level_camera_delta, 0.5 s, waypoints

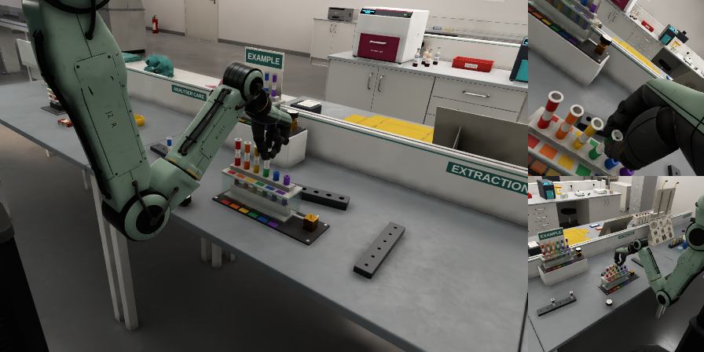R 31 400 931, 3 100 9, 61 -9 79, 1, tips 19 46 148, 32 67 150, 8 65 149, -14 52 68. Base. Camera 587, 2 45 89, 100 -5 0

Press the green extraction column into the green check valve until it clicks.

R500515500499500501499t502515495i497491497m499495498r500500500 B500500500
